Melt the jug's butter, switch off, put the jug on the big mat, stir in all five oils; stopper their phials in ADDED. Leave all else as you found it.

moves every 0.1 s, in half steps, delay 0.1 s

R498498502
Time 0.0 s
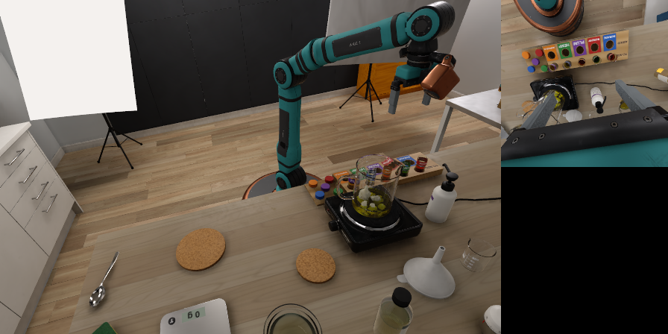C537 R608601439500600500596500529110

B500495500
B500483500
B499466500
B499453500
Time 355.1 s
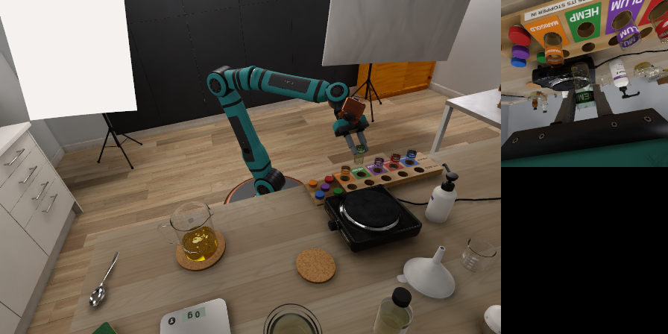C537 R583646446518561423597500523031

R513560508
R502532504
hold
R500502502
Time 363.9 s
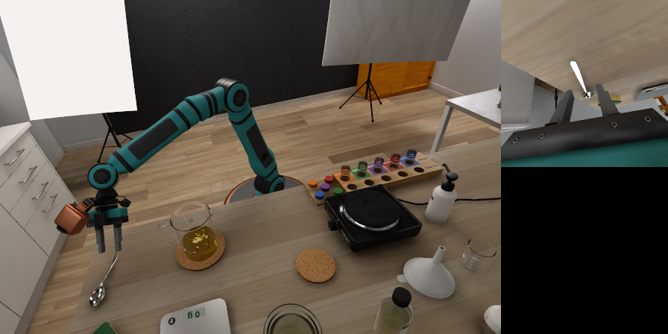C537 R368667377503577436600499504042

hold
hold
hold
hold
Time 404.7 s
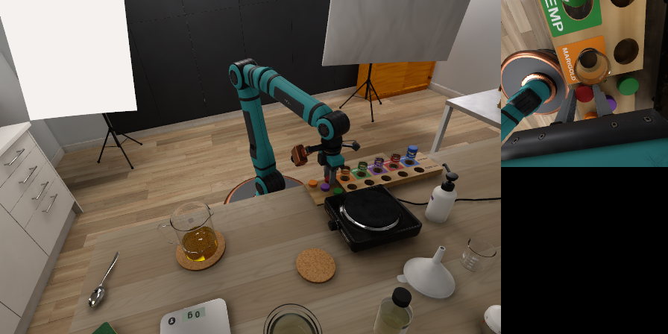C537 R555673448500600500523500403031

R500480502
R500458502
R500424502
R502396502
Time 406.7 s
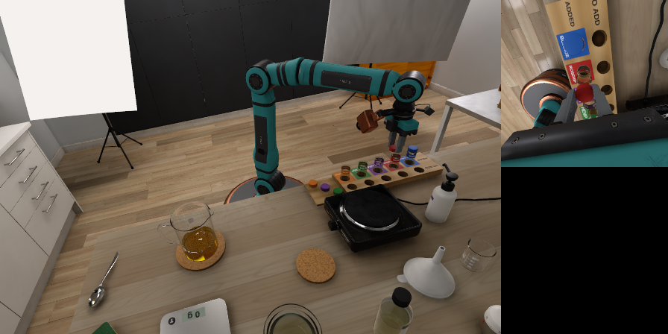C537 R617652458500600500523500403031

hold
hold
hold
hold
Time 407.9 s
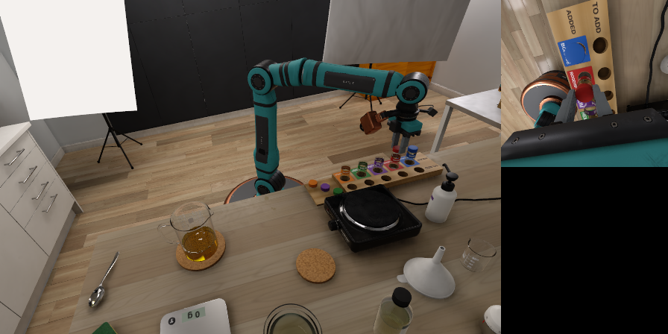C537 R618652458500600500523500403031

hold
R498506500
R498516500
R498526500
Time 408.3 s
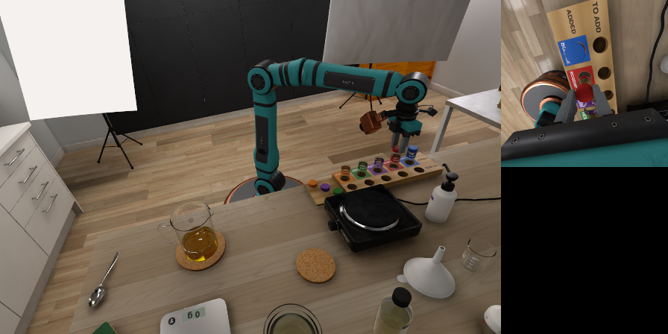C537 R618653458500600500523500403031

R498528500
R498528502
R498524502
R498524502
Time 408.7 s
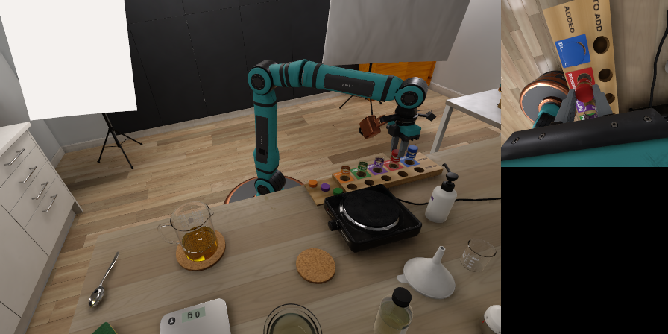C537 R618656458501600499523499403031

hold
R498508502
R498492502
R498478502
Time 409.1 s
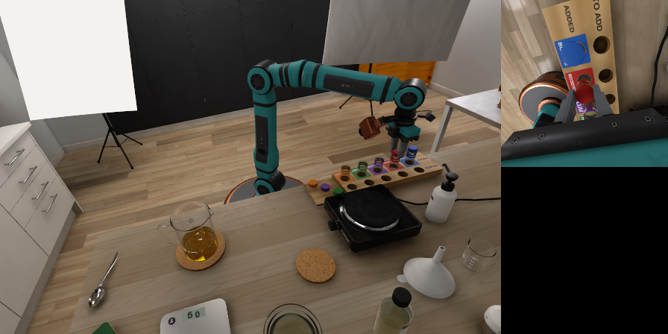C537 R618657458500600499523499403032

R498468502
R498470502
hold
hold
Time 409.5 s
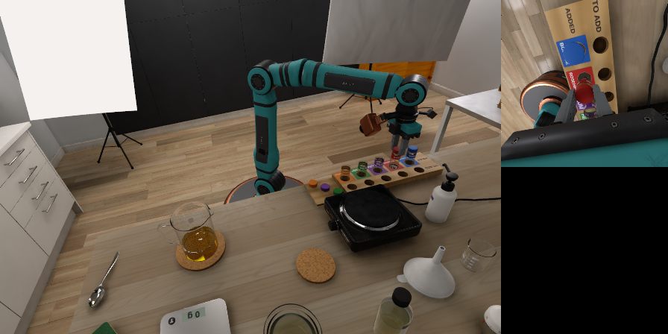C537 R618653458500600500523500403032

hold
hold
hold
hold
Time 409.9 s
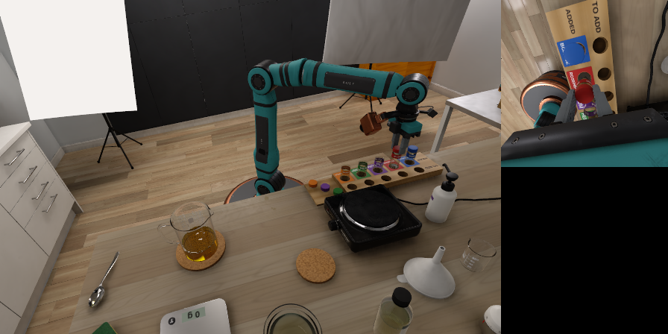C537 R618653458500600500523500403032

hold
hold
hold
R496504502
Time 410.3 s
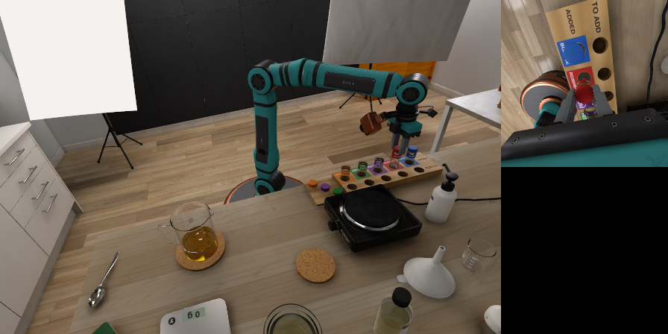C537 R618653458500600500523500403032

R498512502
R498516502
R498516502500500500513
R498510502
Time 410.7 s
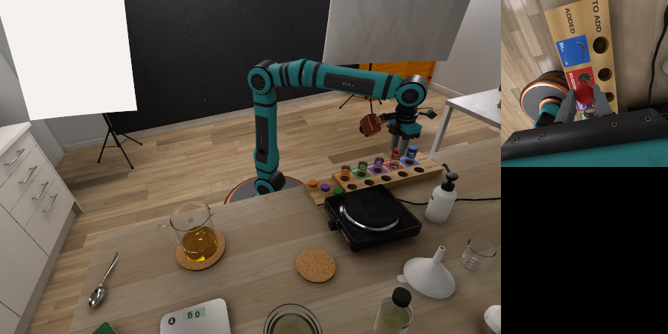C537 R618655458500600500523500403032

hold
R498500502
R496496502
R496480502
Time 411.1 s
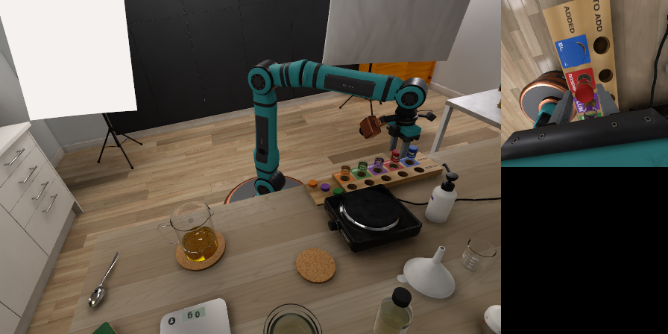C537 R618657458500600500523500403045

R492462501
R463450492500502500500
R430452482500506500500
R398462473500508500500
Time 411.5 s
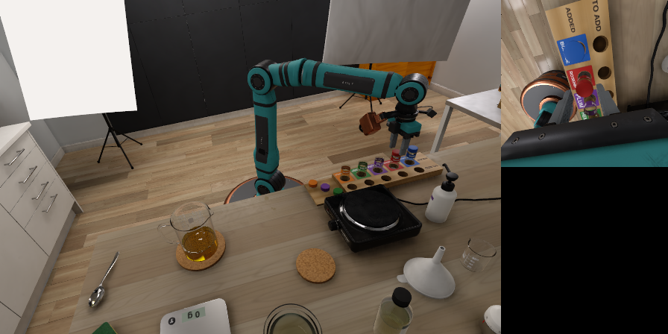C537 R615651457500600500522500403045

R385474469500508500500
R377486466500508500500
R375496466500508500500
R375504466500508500500
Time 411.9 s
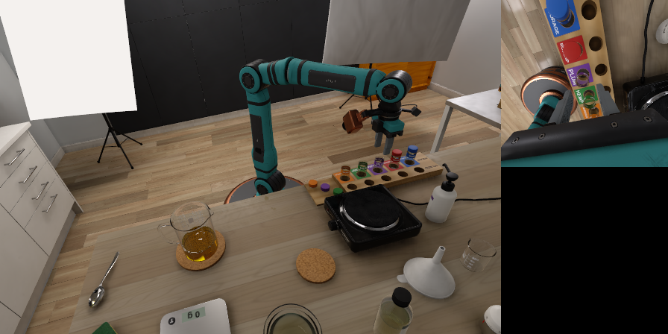C537 R596647451500600500518500402045

R375510466500510500500
R377516466500510502500
R377522466498510502500
R379530466498508502500
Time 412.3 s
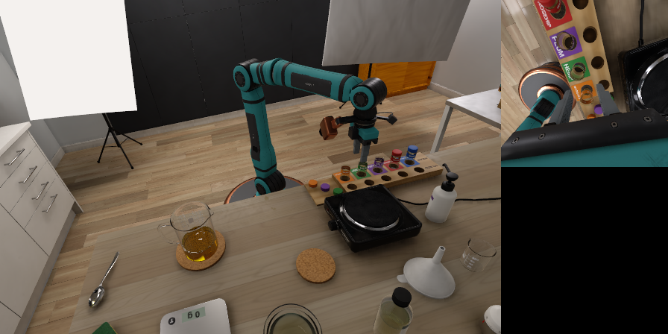C537 R574649445501600501512501401045

R383538467498508502500
R391552470500508502500
R404564473500506502500
R434566482500504502500
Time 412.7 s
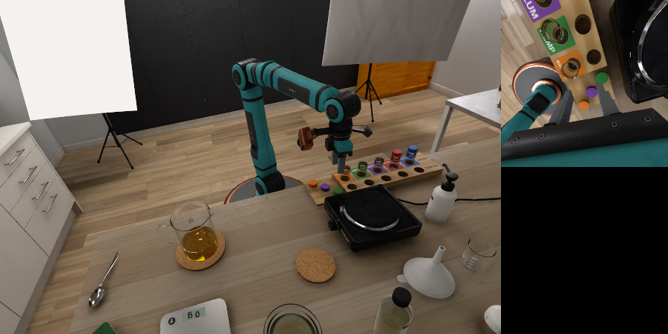C537 R555657440501600501507501400045

R463556492
R486536498
hold
hold
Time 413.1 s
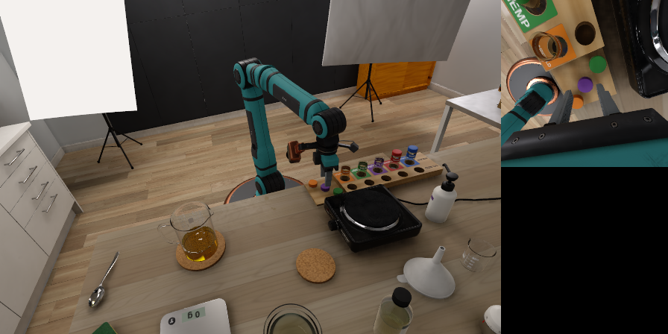C537 R548666438500600501506501400045

hold
hold
hold
hold
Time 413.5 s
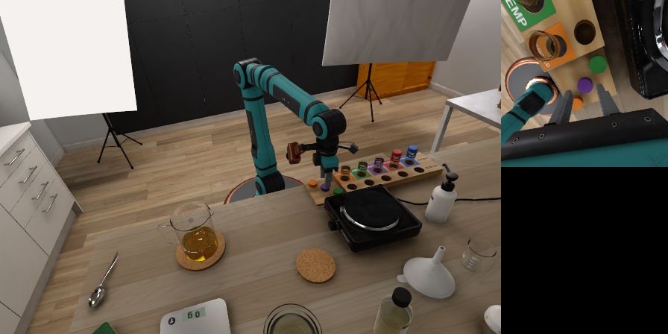C537 R548666438500600500506500400045

hold
hold
hold
hold
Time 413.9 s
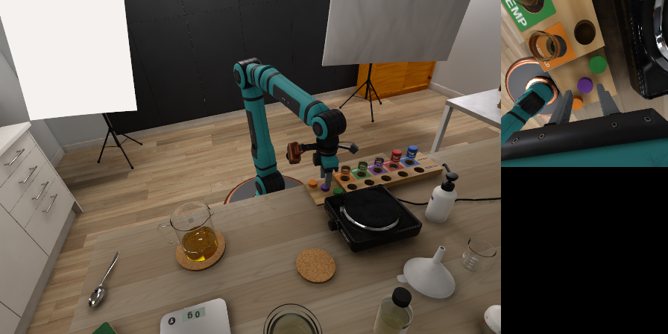C537 R548666438500600500506500400045

R502498502
hold
hold
hold
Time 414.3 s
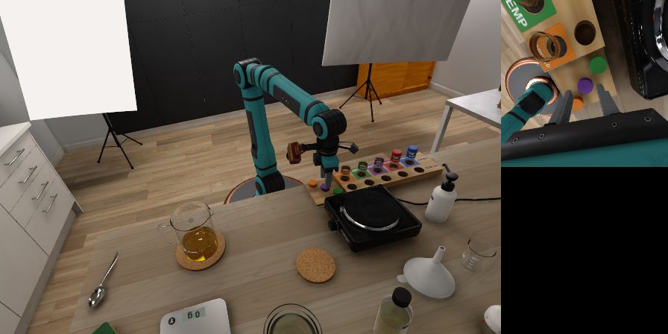C537 R548666438500600500506500400045

R500512500
R500526500
R500536500
R500536500
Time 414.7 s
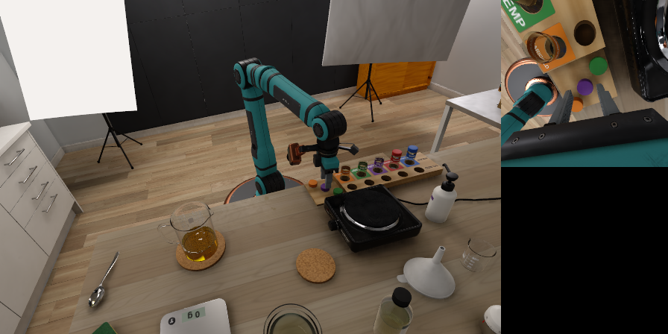C537 R549668438500600500506500400045

R500524502
hold
hold
R500498500498502500460
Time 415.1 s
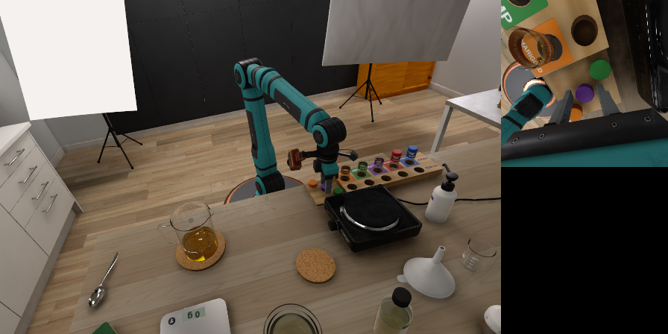C537 R549673438500600500506500400045

R500498500498502500460
R500498502500500500466
R498498502500500500500
R498494502
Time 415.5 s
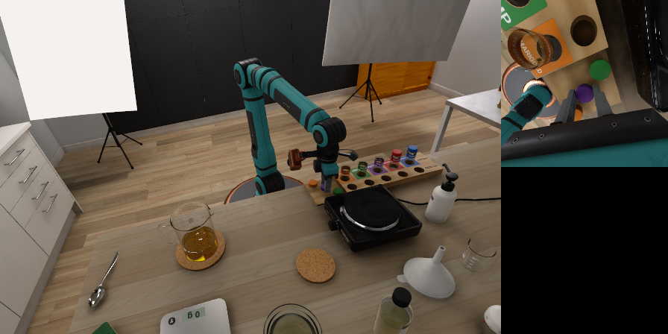C537 R549673438500600500506500400031

R498480502
R500460502
R504428502
R511404505
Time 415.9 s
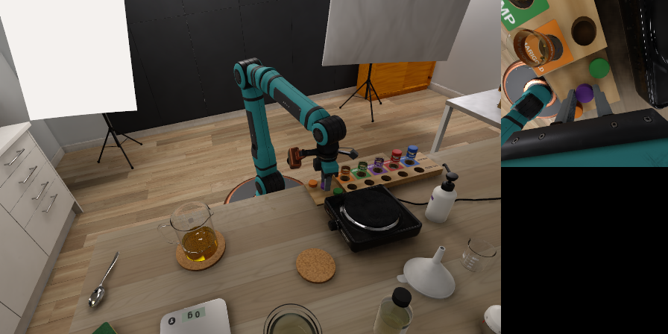C537 R549669438500600500505500400031

R537396512
R562406521
R589428530
R605446536
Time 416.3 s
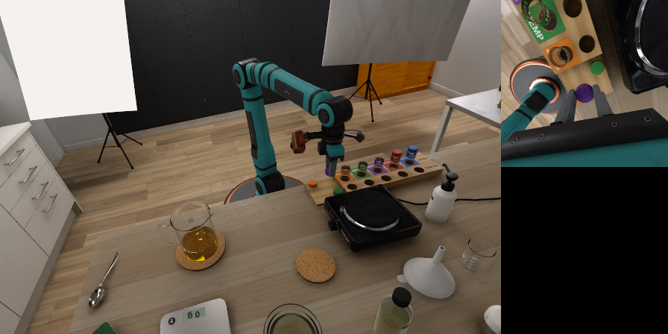C537 R556652440500600499505499400031

R613466537
R617478537
R618494539
R620506540
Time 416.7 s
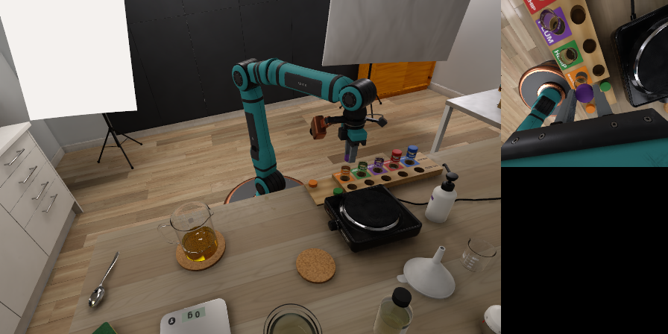C537 R575646446499600499505499400031

R618520539
R611528537
R589528530
R566522521
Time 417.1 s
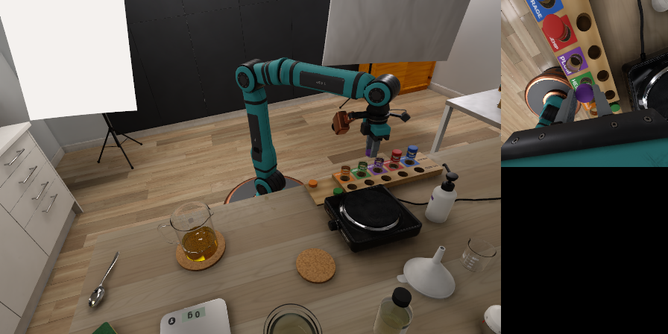C537 R595650452499600499505500400031

R537512512
hold
hold
hold
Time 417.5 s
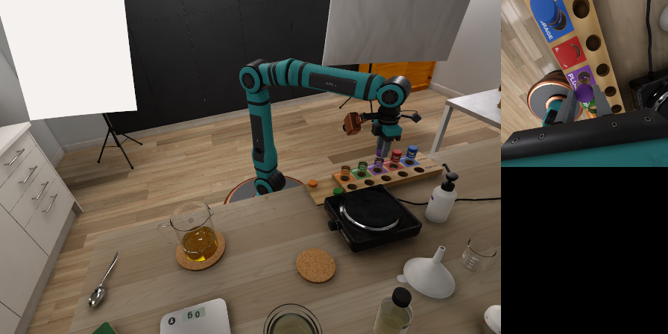C537 R602652454500600500505500400031

hold
hold
hold
hold
